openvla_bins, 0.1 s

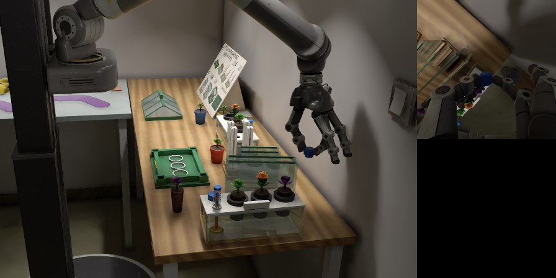R 279 20 1302, 6 95 32, 71 19 -68, 25, tips 0 -26 175, 30 96 176, 0 22 177, -30 95 176. Base. Camera 734, 2 -93 -38

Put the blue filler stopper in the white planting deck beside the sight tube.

119 120 134 129 107 119 16 128 128 128 128 128 128 128 128 128 128 128 128 128 128 128
